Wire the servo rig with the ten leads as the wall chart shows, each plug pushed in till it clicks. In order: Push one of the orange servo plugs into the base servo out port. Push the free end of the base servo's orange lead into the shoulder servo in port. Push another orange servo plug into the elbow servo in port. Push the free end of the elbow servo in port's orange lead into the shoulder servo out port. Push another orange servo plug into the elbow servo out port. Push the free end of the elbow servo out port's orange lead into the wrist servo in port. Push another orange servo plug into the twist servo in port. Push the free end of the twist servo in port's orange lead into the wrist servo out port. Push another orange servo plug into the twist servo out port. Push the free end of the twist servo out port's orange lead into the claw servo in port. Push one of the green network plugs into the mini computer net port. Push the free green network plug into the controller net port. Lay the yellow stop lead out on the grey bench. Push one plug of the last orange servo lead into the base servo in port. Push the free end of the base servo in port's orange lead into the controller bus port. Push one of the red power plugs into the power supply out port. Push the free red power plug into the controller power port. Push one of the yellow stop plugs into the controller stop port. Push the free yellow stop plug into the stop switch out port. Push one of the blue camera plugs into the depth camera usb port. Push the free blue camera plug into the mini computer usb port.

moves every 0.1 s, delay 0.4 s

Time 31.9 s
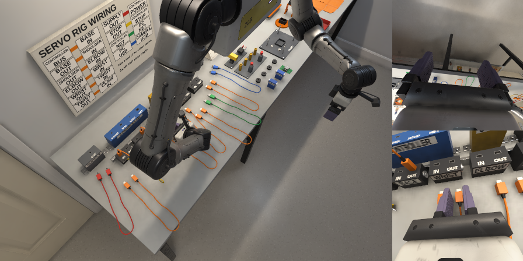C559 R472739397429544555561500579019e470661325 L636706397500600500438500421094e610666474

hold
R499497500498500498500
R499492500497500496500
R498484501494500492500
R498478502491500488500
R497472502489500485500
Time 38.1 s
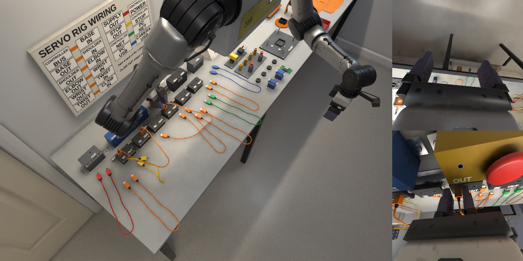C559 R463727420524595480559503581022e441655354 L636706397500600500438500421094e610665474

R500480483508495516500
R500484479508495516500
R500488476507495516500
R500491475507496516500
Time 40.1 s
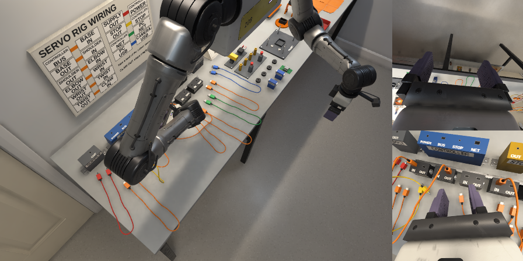C559 R464717389429567520527500596044e457650318 L636706397500600500438500421094e610666474

R501519499503500513500
R503531499504501516500
R503536500504501515500
R501537500503501510500
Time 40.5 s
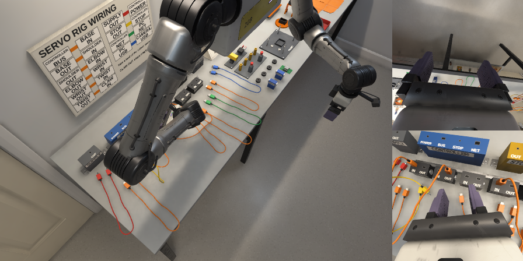C559 R464717389428566521527500596044e457650318 L636706397500600500438500421094e610666474

R500532500
R500522499
R500513500
R500506500
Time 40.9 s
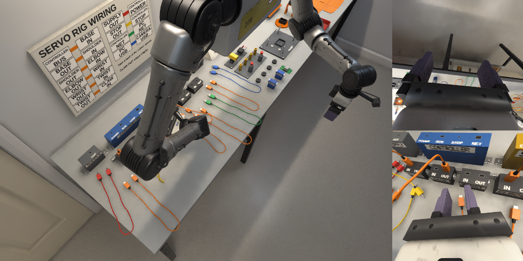C559 R465732389415547525528500596025e466659326 L636706397500600500438500421094e610666474

hold
R500500500
R500500500500500500475
hold
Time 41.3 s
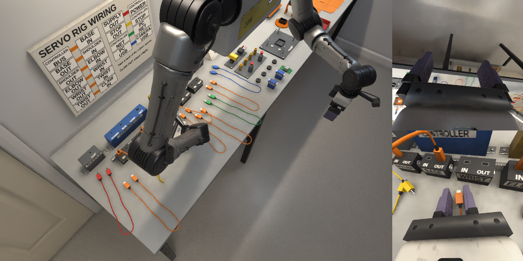C559 R464739389415547525528500596025e468662329 L636706397500600500438500421094e610666474

hold
hold
hold
hold
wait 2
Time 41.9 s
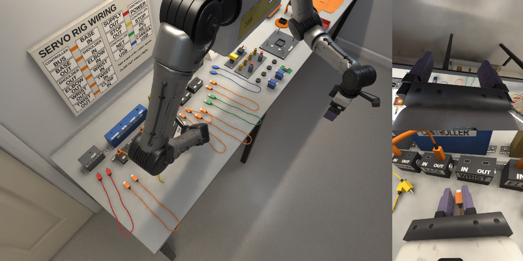C559 R464739389415547525528500596016e468662329 L636706397500600500438500421094e610666474

R500495500499500498500e499497494
R499489500497501495500e494492489
R498480500495503490500
R497471501493504486500
R497464501492504484500
R497461502492504484500
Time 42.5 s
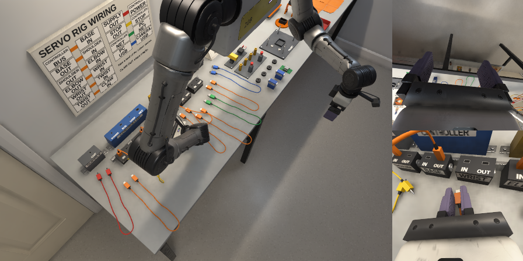C559 R464739389416548525528500596015e468661328 L636706397500600500438500421094e610666474

R497461501492505484500
R495462500492505483500
R486467495492504483500
R476474490491504484500
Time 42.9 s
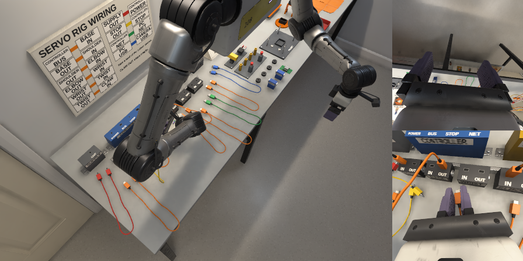C559 R464727389427564523533504594015e460653321 L636706397500600500438500421094e610666474

R468483485491505484500
R464490482492505483500
R463496480492504483500
R462501480491504483500
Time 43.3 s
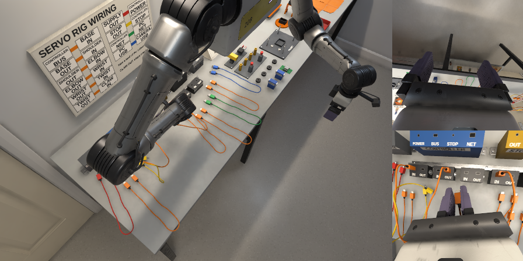C559 R460710388449584518541506591015e445637314 L636706397500600500438500421094e610666474

R463506481491504483500
R464510481492504483500
R467516482492504483500e493492503
R470522484492504483500
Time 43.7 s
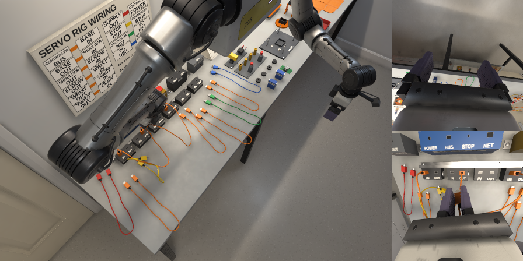C559 R447707382468594510548507587015e436623310 L636706397500600500438500421094e610666474

R481529490492504483500
R490532495492505484500
R498527499493504486500
R501518500494503489500
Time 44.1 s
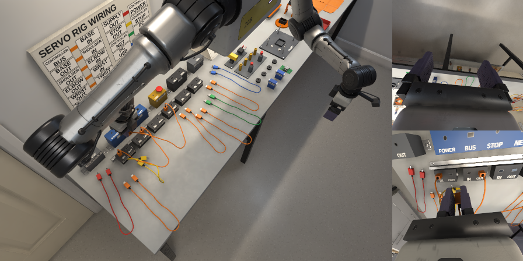C559 R432711374492600499555505583015e431614310 L636706396500600500438500421094e610666474

R501508500497502494500
hold
hold
hold
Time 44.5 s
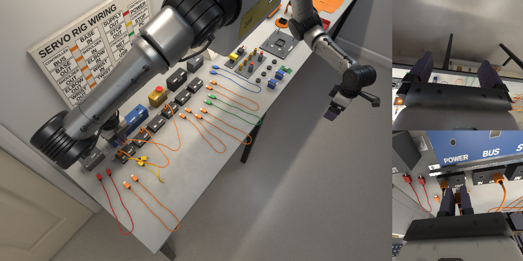C559 R426723371515598488560501580015e429621318 L636706397500600500438500421094e610666474

hold
hold
hold
R499506500495500495500
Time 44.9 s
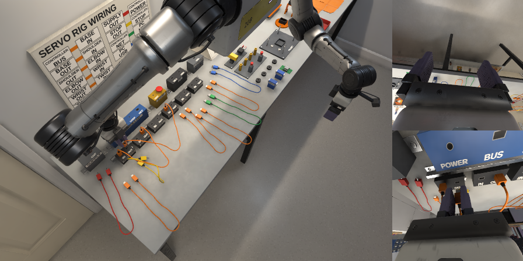C559 R426725371520597485562500579015e428623320 L636706397500600500438500421094e610666474

R498511501491500489500
R498513503489500487500
R499511502490500488500
R500509501494500492500
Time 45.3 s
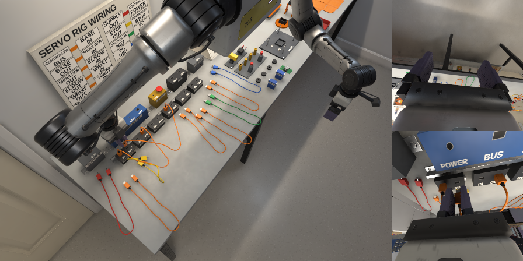C559 R426725371520597485562500579015e428623320 L636706397500600500438500421094e610666474

R500507500
R500506499
R500505499
R500505500
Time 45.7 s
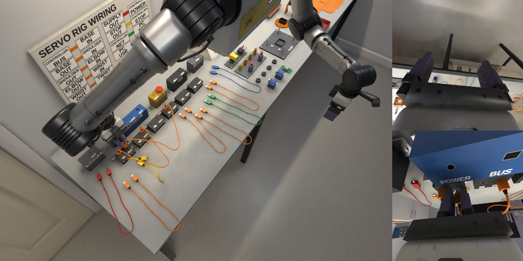C559 R426730372535590472562500579015e427630330 L636706397500600500438500421094e610666474

R500506500
R500508500
R500508500
R500506500
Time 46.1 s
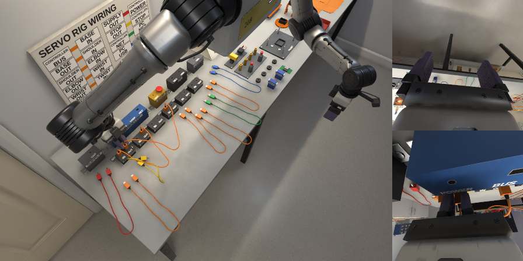C559 R426732372538588471562500579015e427632332 L636706397500600500438500421094e610666474

R500505500
hold
hold
R500503500500500502514
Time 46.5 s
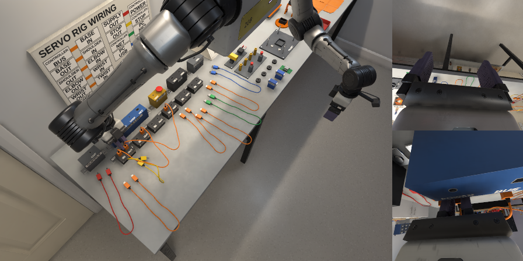C559 R426734372538587470562500579015e427633334 L636706396500600500438500421094e610666474

R500501500500500502507
hold
R500500500501500501500
hold
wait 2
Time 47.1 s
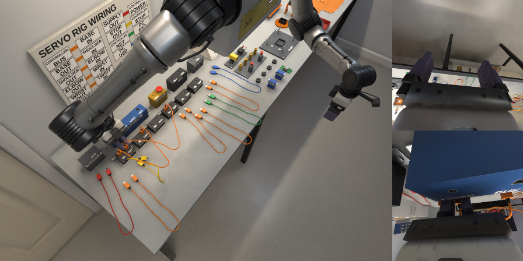C559 R426734372538587470562500579016e427633334 L636706397500600500438500421094e610666474

hold
R500497500501500502500
R500493500503500504500
R499487500507500509500
R499481500510500513500
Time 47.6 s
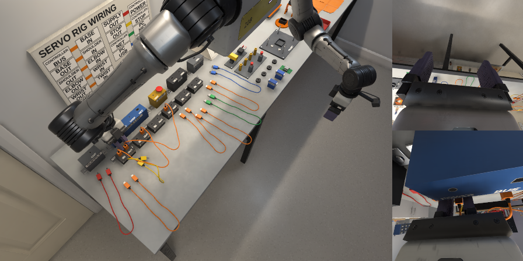C559 R426734372537588471562500579022e427633333 L636706397500600500438500421094e610666474

R499476500511500515500e505477468
R500474500512500515500
R503474501512500515500
R506474502512500515522
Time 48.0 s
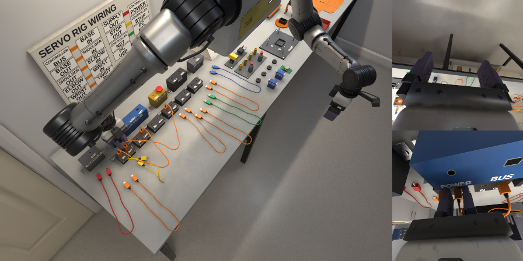C559 R425729372526594479562501579022e427627326 L636706397500600500438500421094e610666474

R510476503511500514500
R514479503511500514500
R518483503512500515500
R521485504512500515500
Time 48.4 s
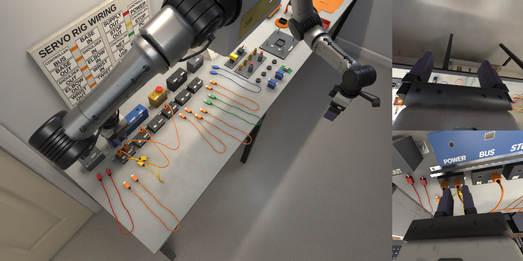C559 R426719372508599493562501579022e429619316 L636706397500600500438500421094e610666474

R522487504512500515500
R522490505512500515500
R523493504512500515500
R524496505512500515500
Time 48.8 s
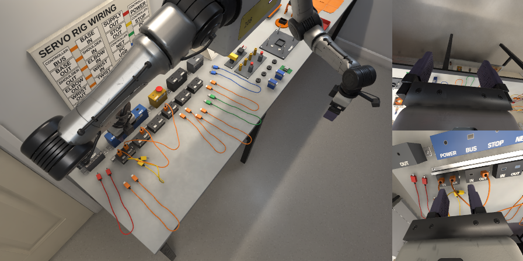C559 R432710373486599510561501579044e432612308 L636706397500600500438500421094e610666474

R524500504511500516500
R523503504511500516500
R519508503512500516500
R514511502512500515500
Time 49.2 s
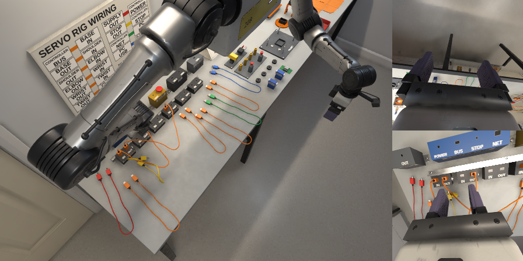C559 R443706375464589528561500579044e438614303 L636706397500600500438500421094e610666474

R509510501510500513500
R505506500508501510500
R501503500e509507498
R500501500502500502500e505503498
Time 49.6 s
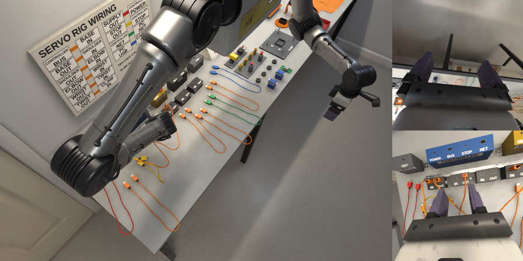C559 R451709376448575540561500579044e443621302 L636706397500600500438500421094e610666474

hold
hold
R499500500
hold
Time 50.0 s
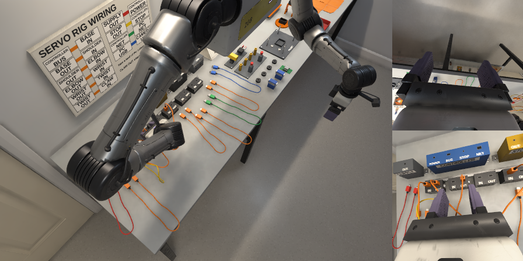C559 R453711376440565547561500579044e448627302 L636706397500600500438500421094e610666474

R499500500
R499500500
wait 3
B500503500
B500513500
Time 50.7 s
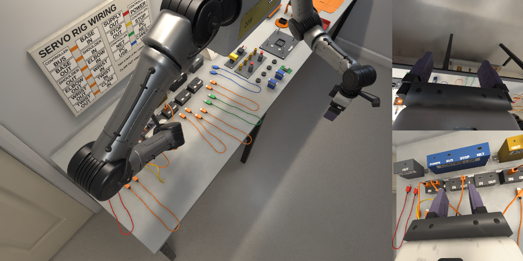C559 R452711376439564547561500579044e449627302 L636706397500600500438500421094e610666474

B500528500
R502501503 B500543500
B500554499
B500560499
B500562499
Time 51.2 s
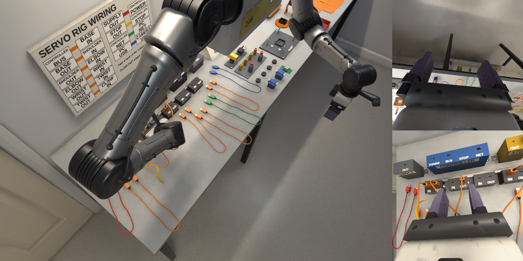C559 R454711378439564547561500579044e450627303 L637706398500600500438500421094e611666475

B500560500
B500554500
B500544500
B500531500
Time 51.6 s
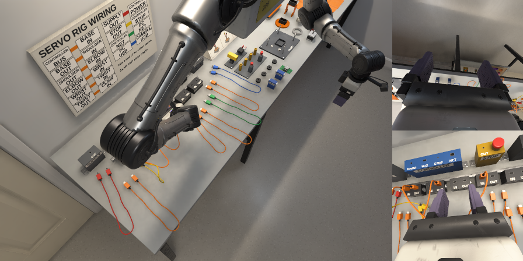C559 R468711397440564547561500579044e462627320 L652706417500600500438500421094e624666491

B500516500
hold
hold
hold
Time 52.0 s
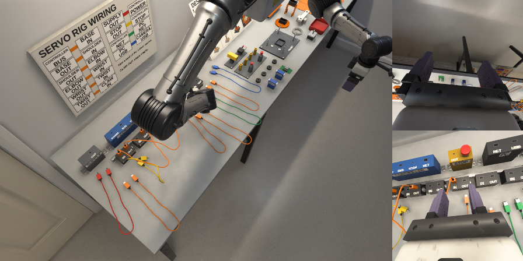C559 R482711414440564547561500579044e476627338 L665706434500600500438500422094e638666509

hold
hold
hold
R500501500501500501481
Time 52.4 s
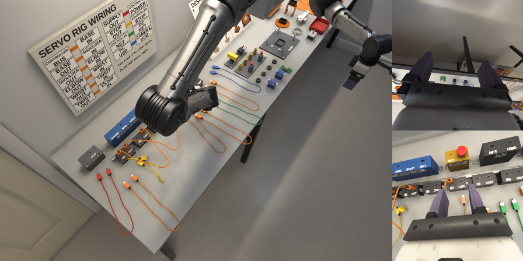C559 R482711415439564547561500579044e479627341 L666706435500600500438500422094e640666512

R501509500504500505500
R503519500508500510500
R505530500510501513500
R506537500509501513500
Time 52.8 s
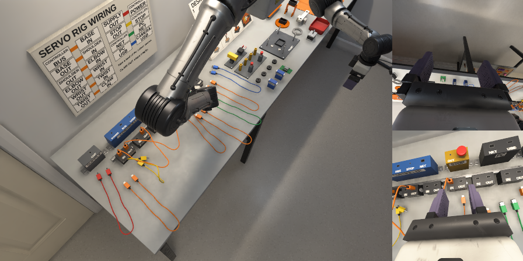C559 R482711415439564547561500579044e479627341 L666706435500600500438500422094e640666512

R503538500506500508500
R501536500
R499531500500500500500
R500526500
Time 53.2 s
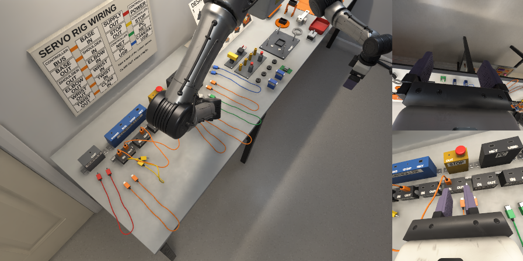C559 R484720415432549554562500578025e484635343 L666706435500600500438500422094e640666512

R500519500
R500512500
R500506499
hold
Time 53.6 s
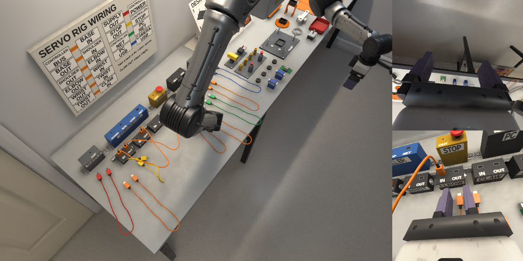C559 R484734415430544556562500578025e490646350 L666706435500600500438500422094e640666512

hold
R500500500500500500475
hold
hold
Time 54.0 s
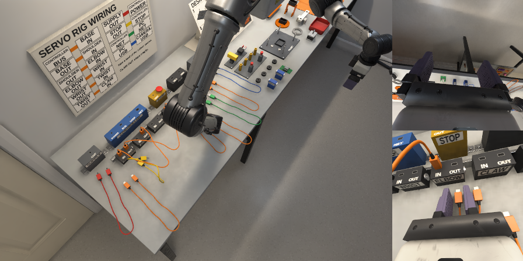C559 R484739415430544556562500578025e492650353 L666706435500600500438500422094e640666512

hold
hold
hold
hold
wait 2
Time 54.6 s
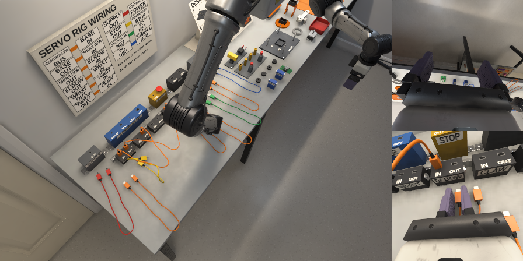C559 R484739415430544556562500578016e492650353 L666706435500600500438500422094e640666512

hold
hold
R501500500
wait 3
R499497500498500498500
R499493500496500496500
R498485500493500492500
R498479501491500488500
R497474502489500486500
R497472502489500485500
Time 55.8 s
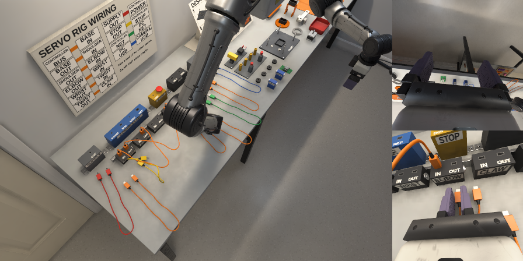C559 R484739415430545555562500578015e492649352 L666706435500600500438500422094e640666512

R498471502489500485500
R498472502489500485500
R498472502489500486500
R497472502489500486500
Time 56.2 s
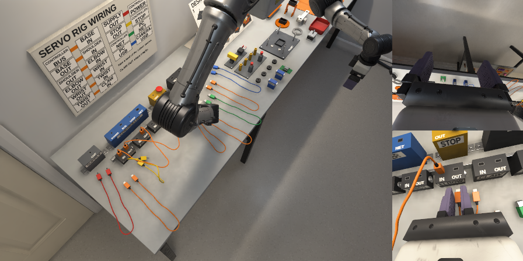C559 R484731415438562548562501579015e485640347 L666706435500600500438500422094e640666512

R495473503489500485500
R492475506488500485500
R487480511488500485500
R482487515489500485500e485493511
